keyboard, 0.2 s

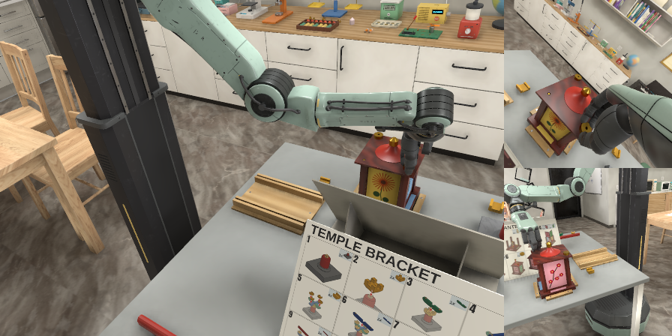R 343 626 794, -1 100 0, 35 0 94, 17, tips 18 38 148, 31 74 150, 8 75 150, -13 50 69. Base. Camera 824, -7 60 80, 99 11 0

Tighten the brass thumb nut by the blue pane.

> w1 e17 x15 thumb 1 2 -1 index -1 -1 -1 middle 0 -1 -1 ring 0 2 -1
